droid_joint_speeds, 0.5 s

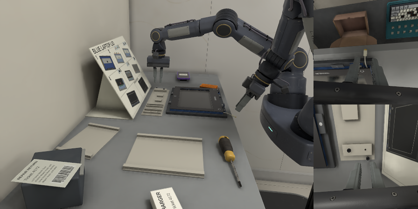R joints -17 67 -59 47 33 77 68, 652 -266 54, 2 -2 -100, 100 5 1, 17. L joints -13 32 43 143 -89 49 115, 296 24 48, 46 -11 -88, 23 97 -1, 22. Torso joints 435. Base. Camera 496 910 396, 13 -92 -37, -99 -14 1

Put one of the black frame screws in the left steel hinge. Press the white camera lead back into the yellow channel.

[0.06, 0.04, 0.02, -0.10, 0.03, 0.06, 0.10, 0.85, 0.00, 0.00, 0.00, 0.00, 0.00, 0.00, 0.01, 0.80, 0.000, 0.000, 0.000, 0.000]
